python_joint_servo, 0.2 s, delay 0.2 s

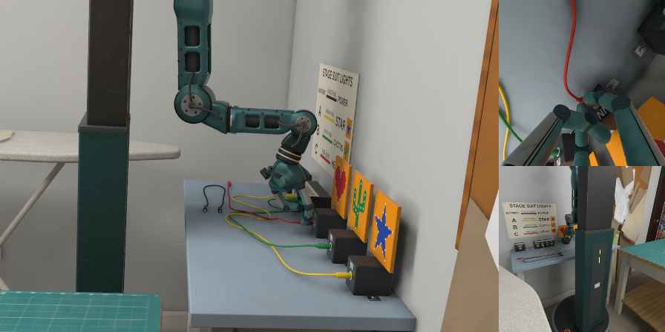R joints 15 -4 96 -4 -111 -13, 358 -70 37, 36 -1 -93, 93 -4 36, 19, tips 0 29 104, 10 6 149, -11 6 150. Torso joints 812. Base. Camera -56 -1554 491, 18 96 -21, 98 -17 7
arm.servo_j([0.260, -0.077, 1.682, -0.073, -1.932, -0.230])
arm.gripper.move(0.019)
arm.move_thumb(0.000, 0.029, 0.104)
arm.move_index(0.010, 0.006, 0.149)
arm.move_middle(-0.011, 0.006, 0.150)
torso.move(0.812)
base.move(0.000, 0.000, 0.000)

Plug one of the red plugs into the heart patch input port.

arm.servo_j([0.259, -0.077, 1.682, -0.073, -1.931, -0.230])
arm.gripper.move(0.027)
arm.move_thumb(0.000, 0.029, 0.103)
arm.move_index(0.018, 0.010, 0.148)
arm.move_middle(-0.019, 0.010, 0.149)
